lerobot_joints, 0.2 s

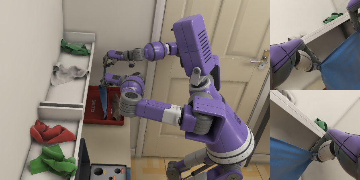R joints 105 73 -78 110 24 -45 65, 632 -332 271, 53 -8 -85, 85 1 53, 0, tips 15 39 125, 23 49 125, 8 49 126, -10 43 56. L joints 122 3 -102 96 20 -83 107, 592 -144 251, 52 -13 -84, -85 -1 -53, 0, tips 15 -41 125, 25 -49 125, 7 -46 125, -10 -43 56. Torso joints 375. Base. Camera 242 1267 1305, 10 -80 -59, -98 -19 9
{"right_j1.pos": 104.6, "right_j2.pos": 72.6, "right_j3.pos": -78.0, "right_j4.pos": 110.2, "right_j5.pos": 23.7, "right_j6.pos": -44.6, "right_j7.pos": 64.7, "right_grip.pos": 0, "right_thumb_x.pos": 15.1, "right_thumb_y.pos": 39.1, "right_thumb_z.pos": 125.4, "right_index_x.pos": 23.4, "right_index_y.pos": 48.6, "right_index_z.pos": 125.1, "right_middle_x.pos": 7.9, "right_middle_y.pos": 49.4, "right_middle_z.pos": 125.9, "right_ring_x.pos": -9.9, "right_ring_y.pos": 42.7, "right_ring_z.pos": 55.7, "left_j1.pos": 121.7, "left_j2.pos": 2.8, "left_j3.pos": -102.0, "left_j4.pos": 96.1, "left_j5.pos": 19.9, "left_j6.pos": -82.8, "left_j7.pos": 107.4, "left_grip.pos": 0, "left_thumb_x.pos": 15.4, "left_thumb_y.pos": -40.7, "left_thumb_z.pos": 125.1, "left_index_x.pos": 25.3, "left_index_y.pos": -49.2, "left_index_z.pos": 125.4, "left_middle_x.pos": 7.3, "left_middle_y.pos": -46.0, "left_middle_z.pos": 124.8, "left_ring_x.pos": -10.0, "left_ring_y.pos": -43.4, "left_ring_z.pos": 55.6, "t1.pos": 375.4, "forward.pos": 0.0, "left.pos": 0.0, "turn_left.pos": 0.0}

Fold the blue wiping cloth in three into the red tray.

{"right_j1.pos": 102.8, "right_j2.pos": 71.5, "right_j3.pos": -77.8, "right_j4.pos": 108.7, "right_j5.pos": 20.5, "right_j6.pos": -43.2, "right_j7.pos": 67.1, "right_grip.pos": 0, "right_thumb_x.pos": 16.6, "right_thumb_y.pos": 60.2, "right_thumb_z.pos": 117.7, "right_index_x.pos": 20.6, "right_index_y.pos": 39.6, "right_index_z.pos": 121.5, "right_middle_x.pos": 4.8, "right_middle_y.pos": 40.0, "right_middle_z.pos": 121.4, "right_ring_x.pos": -9.9, "right_ring_y.pos": 42.1, "right_ring_z.pos": 56.3, "left_j1.pos": 120.6, "left_j2.pos": 2.7, "left_j3.pos": -103.2, "left_j4.pos": 94.7, "left_j5.pos": 17.5, "left_j6.pos": -81.6, "left_j7.pos": 108.1, "left_grip.pos": 0, "left_thumb_x.pos": 17.3, "left_thumb_y.pos": -60.6, "left_thumb_z.pos": 117.4, "left_index_x.pos": 21.2, "left_index_y.pos": -39.7, "left_index_z.pos": 121.7, "left_middle_x.pos": 5.5, "left_middle_y.pos": -38.9, "left_middle_z.pos": 120.8, "left_ring_x.pos": -10.0, "left_ring_y.pos": -43.5, "left_ring_z.pos": 55.6, "t1.pos": 375.4, "forward.pos": 0.1, "left.pos": -0.1, "turn_left.pos": 0.0}
